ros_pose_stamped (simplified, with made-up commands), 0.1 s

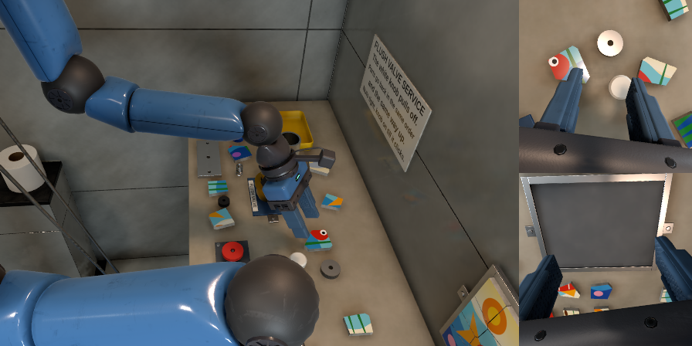R 327 -324 198, 0 0 -100, 0 100 0, 94. L 520 -24 112, 37 -33 -87, -67 -74 0, 45. Base. Camera 253 -473 722, 25 68 -69, 96 -29 6
right_pose: {position: {x: 0.3274, y: -0.3241, z: 0.1978}, orientation: {x: 0.000, y: 1.000, z: 0.000, w: 0.000}}
right_gripper: {position: 0.0940}
left_pose: {position: {x: 0.5202, y: -0.0245, z: 0.1117}, orientation: {x: 0.902, y: -0.346, z: 0.240, w: 0.091}}
left_gripper: {position: 0.0451}
base: {forward: 0.0000, left: 0.0000, turn_left: 0.000}

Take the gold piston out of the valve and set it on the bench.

right_pose: {position: {x: 0.3274, y: -0.3242, z: 0.1978}, orientation: {x: 0.000, y: 1.000, z: 0.000, w: 0.001}}
left_pose: {position: {x: 0.4903, y: 0.0083, z: 0.1322}, orientation: {x: 0.914, y: -0.318, z: 0.239, w: 0.082}}
left_gripper: {position: 0.0436}
base: {forward: 0.0002, left: 0.0000, turn_left: 0.000}
